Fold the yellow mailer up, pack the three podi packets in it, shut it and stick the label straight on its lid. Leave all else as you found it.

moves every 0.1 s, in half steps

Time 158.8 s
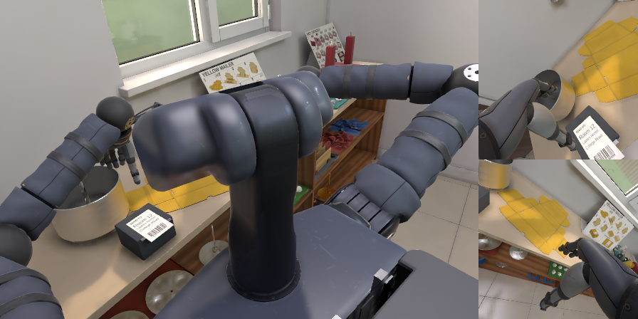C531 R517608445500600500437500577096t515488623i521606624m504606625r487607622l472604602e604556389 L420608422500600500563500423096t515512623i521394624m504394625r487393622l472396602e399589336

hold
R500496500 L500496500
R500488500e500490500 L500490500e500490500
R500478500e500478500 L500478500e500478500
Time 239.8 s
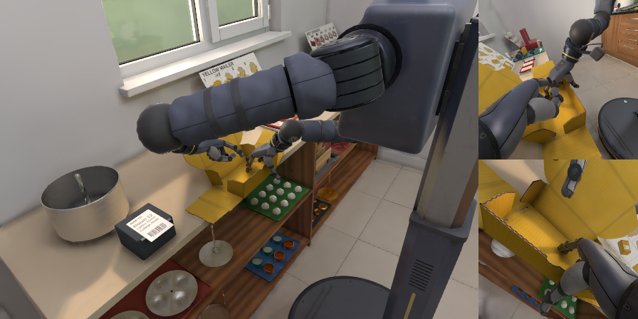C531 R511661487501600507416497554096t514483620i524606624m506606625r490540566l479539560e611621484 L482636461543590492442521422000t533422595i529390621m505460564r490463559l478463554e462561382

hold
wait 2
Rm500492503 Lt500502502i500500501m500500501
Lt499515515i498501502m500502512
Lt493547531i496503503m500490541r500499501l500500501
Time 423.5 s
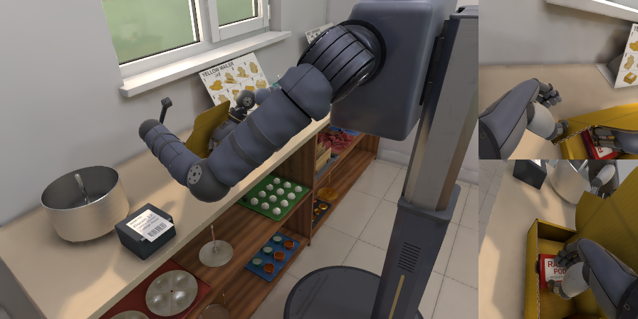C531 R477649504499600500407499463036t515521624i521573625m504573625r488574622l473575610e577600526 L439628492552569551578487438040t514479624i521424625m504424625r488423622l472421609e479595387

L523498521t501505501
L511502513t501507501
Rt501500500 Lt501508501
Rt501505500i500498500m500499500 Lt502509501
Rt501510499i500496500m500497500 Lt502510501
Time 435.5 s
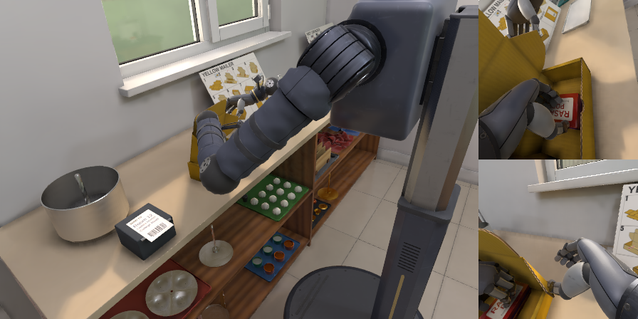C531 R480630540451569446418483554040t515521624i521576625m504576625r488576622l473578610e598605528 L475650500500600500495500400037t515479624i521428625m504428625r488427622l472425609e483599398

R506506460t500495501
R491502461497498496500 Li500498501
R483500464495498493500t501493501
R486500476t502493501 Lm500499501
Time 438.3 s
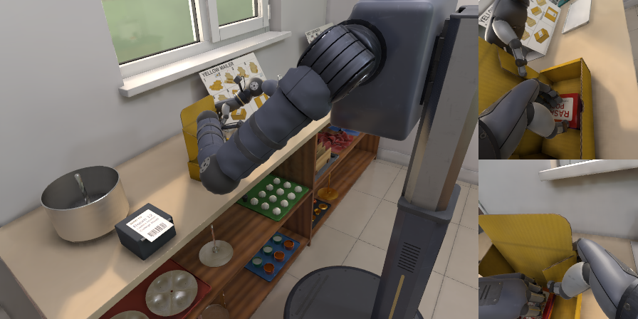C531 R466629525460570441416498554034t514520624i521576625m504562625r488559622l472565610e584604524 L475650500500600500495500400037t515479624i521427625m504428625r488427622l472425609e483599398

R491502500499500497500m500496500r500495500l500494500
R494502499498500499500m500496500r500495500l500494500 Li501500500
R494502499498500499500m500495500r500495500l500494500 Lt500497500m500501500
R495502502m500495500r499500500l500494499 Lt501491499i500503500m500502500
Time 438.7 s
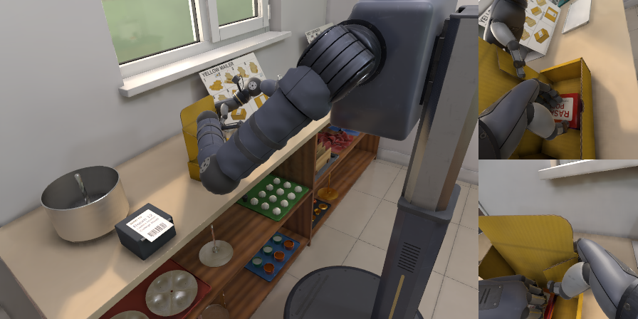C531 R465629525460569440416499554032t514519625i521576625m504558625r488555622l472558610e583604524 L475650500500600500495500400037t515479624i521427625m504428625r488427622l472425609e484599398

R496502500499500497500m500495500l500494499 Lt501486498i499506500m500503500
Rm500495500r500501499 Li499506499m500503499
Rt501506500i500499500m500500499r500505500l500506500 Lt501490498
Rt502512498i500496500m500499499l500509500 Lt499510502i500498501m500497501
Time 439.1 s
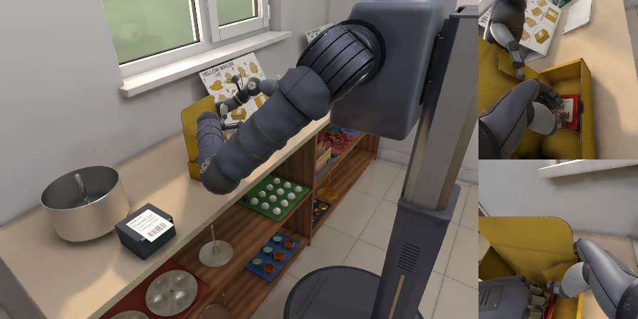C531 R465629525461570440416500554029t514521625i521575625m504554625r487557622l472556609e582603524 L475650501500600501495501400020t516466622i521430624m504431624r488427622l472425609e484600398

Rt502517496i500493499m500499498
R499500502t501515496m500496498 Lt499512502i500496502
Rt500511498i500494499m501493498r501497499l500499500 Lt499510501m500497500
Rt499505499m501492497 Lt499510501m500497500
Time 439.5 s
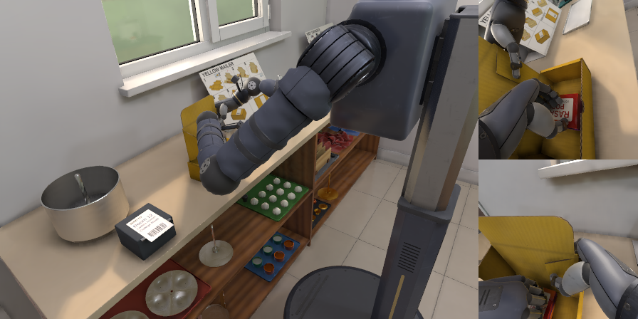C531 R465629525461570440416500554013t516533622i521568624m504554625r487560622l472562609e582603524 L475650500500600501495501400031t515475624i521429625m504428625r488427622l472425609e484600398

Rt499504500i500497500m501492497l500497500 Lt500509501i500496500
Rt499502500i500499500m500493497l500497500 Lt500508501m501500500
Rt499499501i500502501m500495499r499500500 Lm500501500
Li501496501
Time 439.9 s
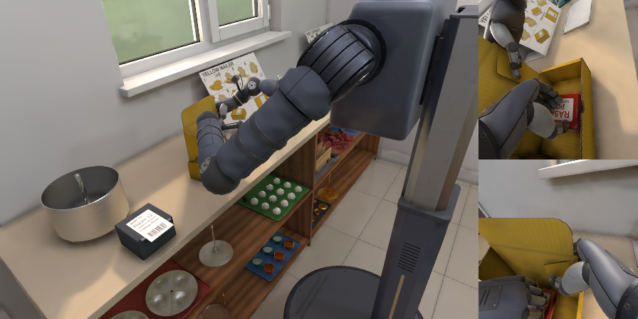C531 R465629525461570440416500554014t515531624i521567625m504552625r488557621l472558609e582603524 L475650501500600501495501400037t515479624i521427625m504427625r488427622l472425609e484599398

Rt499502500i500501500m500494498l500498500
Ri500499500m500494498 Lt499506501
Ri500498500l500498500
R500502500t500504499m501494497
Lt499504501
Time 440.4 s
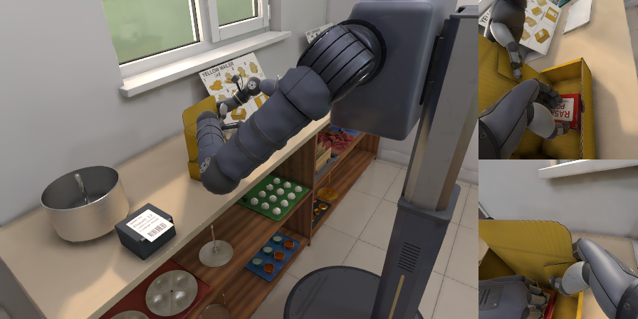C531 R465629525461570440416500554014t514530624i521566625m504551626r487557621l473556609e582603524 L475649500500600501495501400039t515481624i521427626m504427625r488427622l472425609e484599398

Rm501494497
Lt499503501
Li500498500
L500512496t499507500i499493500m500495500r500495500l500495500
L501494498t499512500i499489500m500492500r500492500l500492500
L501470498t499513500i499489500m500493500
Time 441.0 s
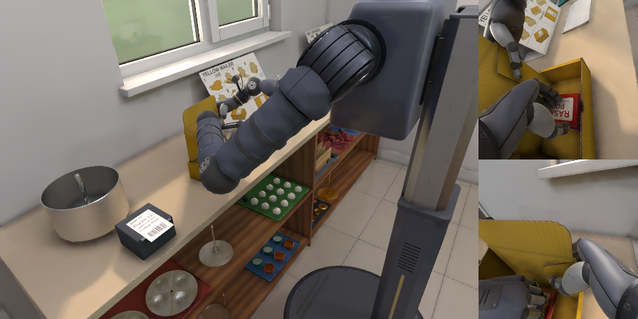C531 R465629525461570440416500554013t515530624i521566625m504550626r487557621l473556609e583604524 L475649500500600499495499400048t514485625i521421626m504423625r487423622l472421610e483599398

L507438488502498501500t500505499i500495499
Rt499506499i500499500m500494497 L515424465503496499500t501497499i500502499
Rt499508499m500493497 L515440438506494497500i500504500
Rt499509498i500498499m500493496 L512468420514490496500
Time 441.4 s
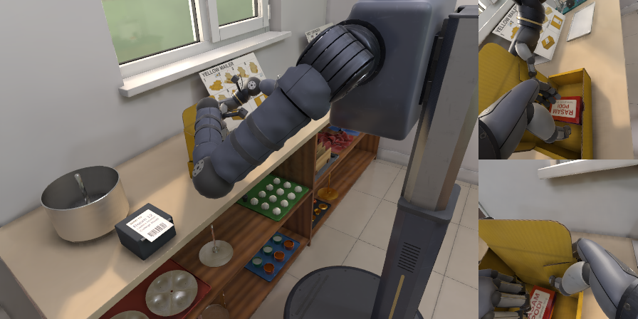C531 R465629525461570440416500554013t515530624i521565625m504550626r487557621l473556609e583603524 L477636495500600502497502400056t514489624i521417625m504420625r487419622l472417609e481597389

Rt499510498i500497499m501492496r501499500 L496492423522486494500
Rt500511497i500497499m501491495 L482506433526482489500
Rt500511497 L475514441529482488500
Rt500512497i500497500m501489495l500498500 L474516443529482488500
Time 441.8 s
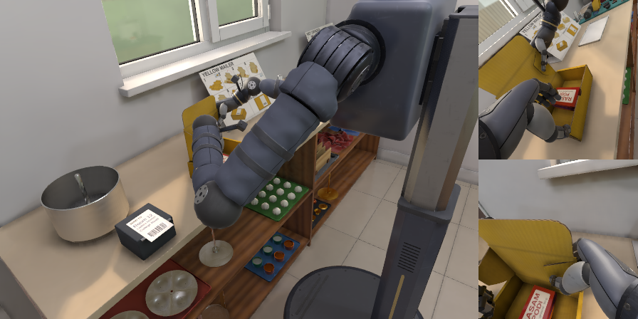C531 R465629525461570440416500554010t514531624i521562624m503550626r488556621l473556609e583603524 L475635480505598519509518402053t515487624i521420625m504420625r487419622l472417609e485597366

L474516443528480490500
L473518449528480490500
Rm503488494 L461528472523486492500
L451536494515490494500
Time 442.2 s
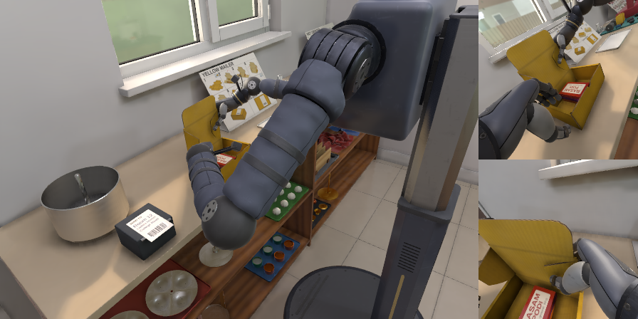C531 R465628525461570440416499554009t513531624i521560624m501550626r488556621l473554609e583603524 L468639469508591541525538411053t515487624i521420625m504420625r487419622l472417609e490593352

L464536503
L487534502
L497538501
L500544500
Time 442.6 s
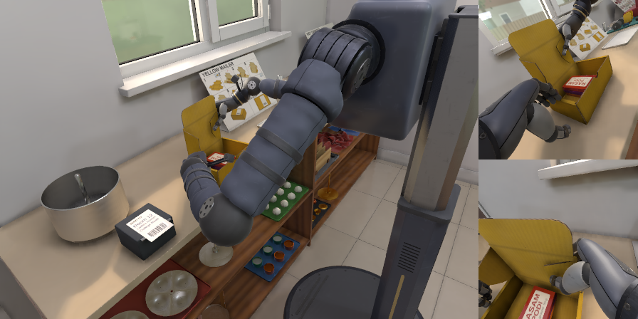C531 R465628525461570440416499554009t514531624i521560624m502550626r488556621l473554609e583603524 L463647470508589544528541413053t515487624i521419625m504420625r487419622l472417609e489594355

L502532501i500501500
L504530497496500500500
L502526501
Rt500512496r500499500 Li500505500
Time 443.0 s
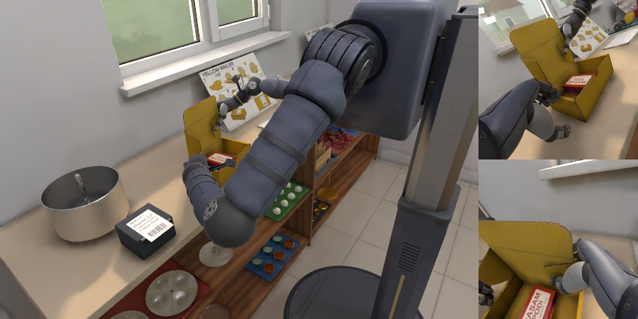C531 R466628524461570440416499554009t513531624i521560624m502550626r488556621l473554609e583603524 L463648469506588547528544414055t515487624i521416625m504420625r487419622l472417609e490595354

Li499506500
R498504504t500508498m503491496
R502500508t500502500m501498499r500501500 Li499507501
R508494515t500499500i500501500m500501500l500501500 Li499507501
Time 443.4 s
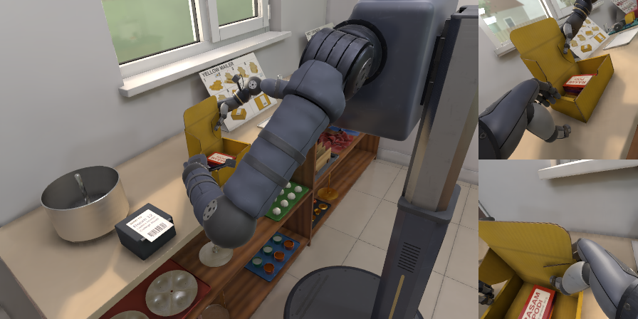C531 R466628525461570440416500554011t513530625i521560624m503551627r488556621l473554609e583603524 L463648470506588547528544414055t515487624i521415625m504420625r487419622l472417609e490595354

R508492518t500498500i500503500m499502499r500503500l500503500 Li499509501
R510490519t500497499i500504500m499503499r500504500l500504500
R514488521t500496500i500506501m499506499r500507500l500506500 Li499512500
R519484528t501495500i500507501m500514499l500511500 Li499513500
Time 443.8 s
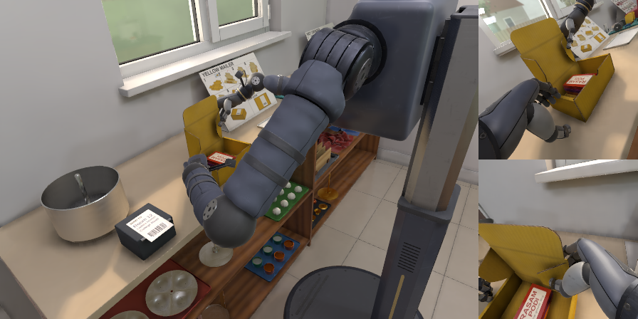C531 R469626529461570440416500554019t513525624i521564624m501555626r487560621l473558609e586603526 L463648470506588547528544414055t515487624i521414626m504420625r487419622l472417609e490595355

R527476538t502497500i500504501m501514499r500505500l499511500 Li499515499
R530462541t503498499i500501500m502511499r500504500l500508500 Li499516499
R523440537t502501500m502504500 Li499516499
R513424527505500498500t501504500i500499500m502500500 Li499517499
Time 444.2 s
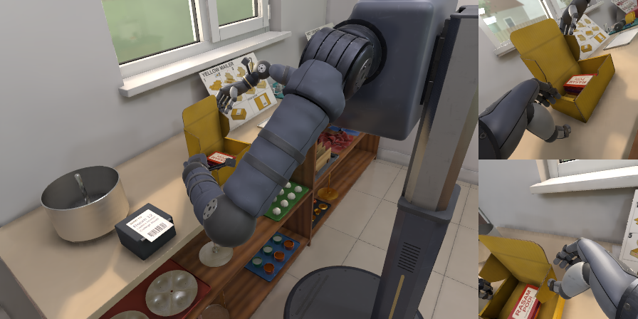C531 R475617537461570440416499554030t515522624i521567625m503568625r487566621l473569609e590600532 L463648470506588547528544415055t515487624i521416625m504420625r487419622l472417609e490595355

R501424507519502494500r500501500 Li499517499
R491436488529504493500 Li499518499
R484450480534506491500m500499500
R483462477536506492500 Li499519498
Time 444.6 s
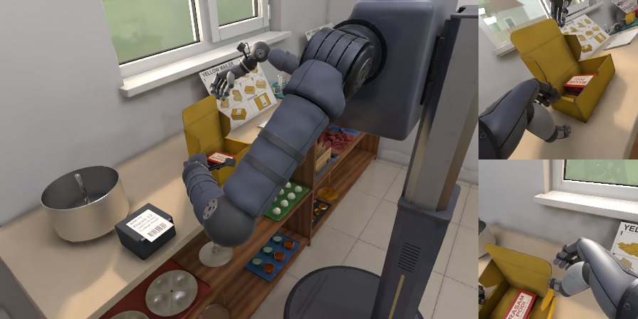C531 R474601535463584459418491556026t515526624i521567625m504567625r487567621l473569609e587595536 L463648470506588547528544415054t515487624i521416626m504420625r487419622l472417609e490595355

R484466475536504492500
R485470474536504492500 Li499520497
R483472473536506492500
R479474471534506491500 Li499520497
